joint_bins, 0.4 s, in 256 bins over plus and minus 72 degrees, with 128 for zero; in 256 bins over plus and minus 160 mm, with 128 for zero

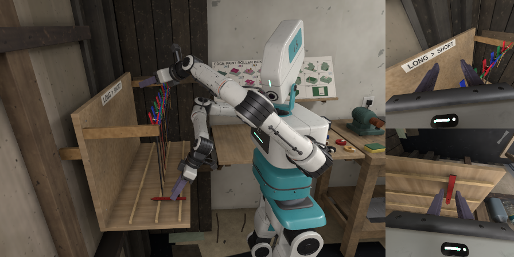R joints 101 2 -102 91 -109 83 -80, 518 43 1000, 49 -7 -87, 14 99 0, 34. L joints 134 10 -96 72 -80 39 32, 585 -146 1437, 67 -66 -33, -70 -71 0, 64. Torso joints 400. Base. Camera 499 900 1658, -8 -92 -39, -99 11 -5

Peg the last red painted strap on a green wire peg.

125 128 126 126 125 125 128 68 128 128 128 128 128 128 128 128 128 128 128 128
